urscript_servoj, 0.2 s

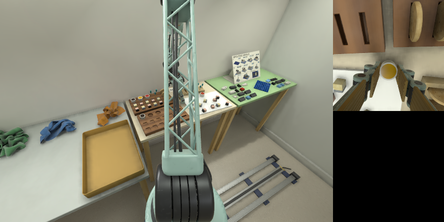R joints 65 45 106 -39 28 110, 276 -757 44, -23 -22 -95, 64 -77 2, 37. Torso joints 102. Base. Camera 15 134 738, 31 -68 -67, -91 -41 0
servoj([1.1289, 0.7880, 1.8532, -0.6796, 0.4969, 1.9199])
rq_move(201)
set_torso([0.102])
set_base([0.000, 0.000, 0.0000])

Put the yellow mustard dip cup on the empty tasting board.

servoj([1.1274, 0.7740, 1.8518, -0.6623, 0.5094, 1.9016])
rq_move(202)
